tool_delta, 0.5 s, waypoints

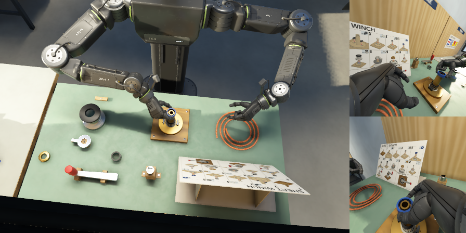R 20 901 424, 69 71 14, 17 3 -98, 22, tips 13 15 105, 12 63 105, 6 37 56, -8 35 51, -18 34 46. L 266 869 421, -77 57 28, 34 1 94, 25, tips 13 -13 105, 13 -65 106, 6 -37 62, -8 -34 55, -18 -33 50. Camera 1819, 4 91 41, 100 -4 0

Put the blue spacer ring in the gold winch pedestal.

R463502537500500500485t501505500i501495499m500500500r500500499l500500500 L500500500500500500501t500501500i500500500m500500500r500500500l500500500
